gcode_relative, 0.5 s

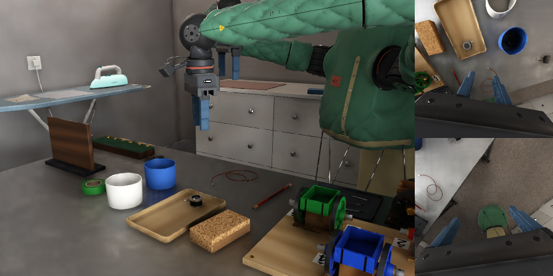R 641 16 259, 0 0 -100, 0 -100 0, 110. L 841 335 181, -1 0 -100, 0 -100 0, 40. Camera 1089 1124 381, -30 -91 -28, -95 32 -2

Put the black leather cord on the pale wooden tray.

T1 G91 G1 X-0.1 Y0.3 Z0.0
T2 G91 G1 X59.6 Y-61.8 Z-52.2
